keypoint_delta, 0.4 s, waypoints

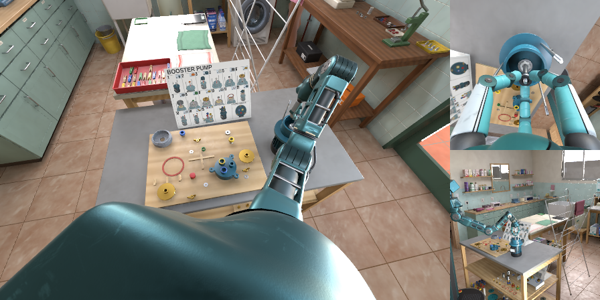R 294 495 482, 0 100 0, -2 0 -100, 18, tips 0 -16 152, 15 9 152, -16 9 152. Base. Head 34 57. Camera 737, 0 84 54, 100 0 0

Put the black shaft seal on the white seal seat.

R500542500500499485500499514t500508496i490494495m510495495 B500500500 E499500
